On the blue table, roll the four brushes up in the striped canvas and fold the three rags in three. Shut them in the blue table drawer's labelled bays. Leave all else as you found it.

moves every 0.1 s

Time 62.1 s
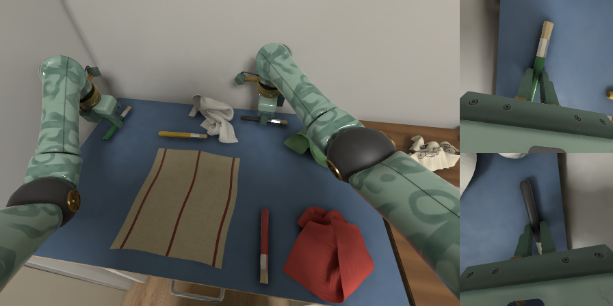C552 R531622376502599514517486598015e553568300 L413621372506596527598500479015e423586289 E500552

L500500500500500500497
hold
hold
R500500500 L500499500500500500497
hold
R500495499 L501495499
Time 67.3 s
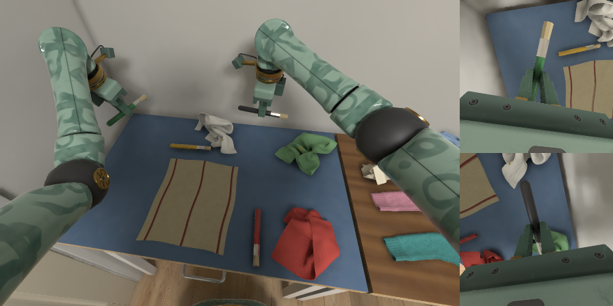C552 R528609372502599510528490595014e564563306 L425608373514596524586500449014e435583296 E500552

R494512468499517501500 L521512483500515500500
R494512467499517501500 L521511483500514500500
R495512467499517502500 L520512483500514500500
R495512468498517502500 L521512483500515500500
R494512468498517501500 L521512483500515500500
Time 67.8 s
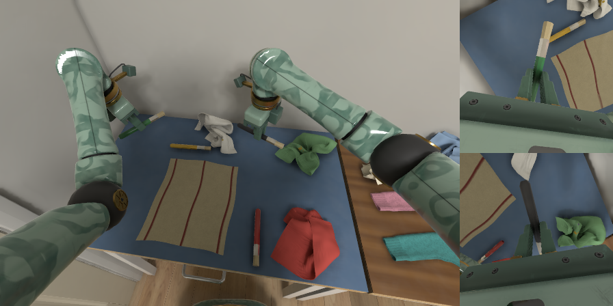C552 R524617353503600508559492580014e574572301 L437615363520596519567500426014e442591290 E500552

R494512468498517501500 L521512484500515500500
R495511468499517501500 L520512484499515500500
R494512468499517501500 L520512483499514500500
R494512468499517501500e508511492 L521512483500514500500
R494512468499517501500 L521512483500515499500
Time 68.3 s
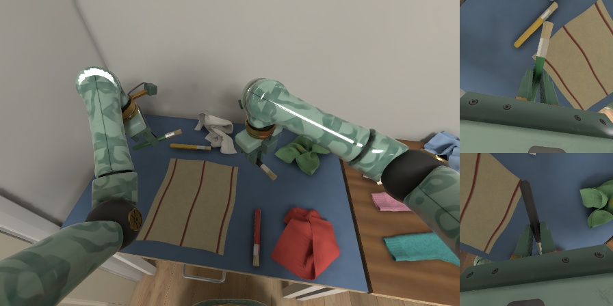C552 R521622338503600506580494560014e579578297 L447621355524596513547500412014e449597284 E500552

R494511468499517502497 L520512483500515500500
R494512468498517502500 L520511483500515500500
R495512468498517501500 L520512483500514500500
R495512468499517501500 L520512483499514500500
R494512468499517501500e503510491 L520512484500515500500
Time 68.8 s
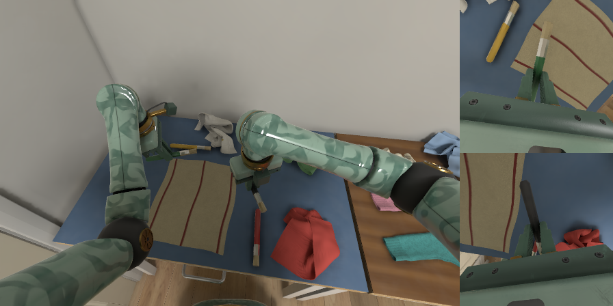C552 R518630319502600503596497529014e583582293 L459628346527596505519500402014e454602277 E500552

R494511469499517501500e502511491 L521512484500515500500e497509487
R494511468499517501500e502510492 L520512483500514500500e492510488
R494512468499517501500e502510492 L519512483500514499500e489510489
R494513468499517501500 L520512483500515499500e484508490
R494515470499516501500 L518515484499514500500e483507491
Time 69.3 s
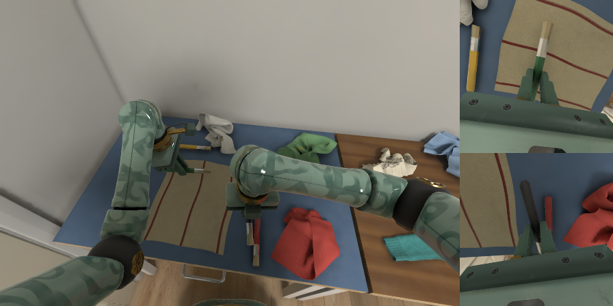C552 R514636302501600501600499498014e584588289 L470636337527596498491500400014e450607270 E500552

R495521477499512501500 L514520487499510500500e488506492
R497525485499508501500 L509524492500507499500
R499524492 L504523497
R499520497 L501519499500501500500
R499511499 L499510500
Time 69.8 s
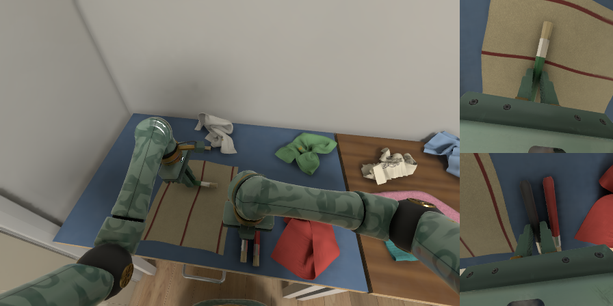C552 R513648296500600500599500488014e583595282 L473647334527596495482500402014e445609267 E500552

hold
hold
R501499500
hold
hold
R500499500
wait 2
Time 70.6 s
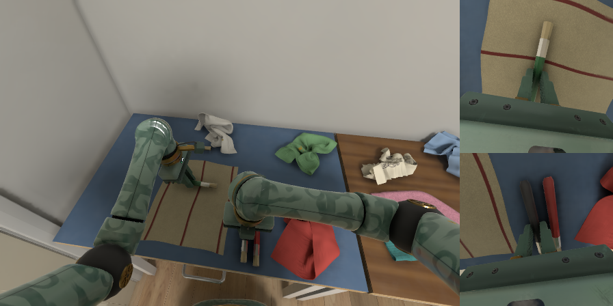C552 R513648296500600500599500488014e583595282 L473647334527596495483500402014e445609267 E500552

R500502500 L506502498
R501504500500501500500 L511505497
L508504498
R500501500 L503501499
hold
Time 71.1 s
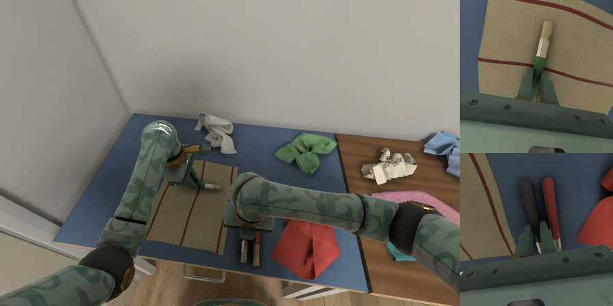C552 R513649296500600500599500487014e583595281 L476648333527596495483500402014e446609266 E500552

hold
hold
hold
R500500499
hold
hold
R500499499 L500500500
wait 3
L500500500
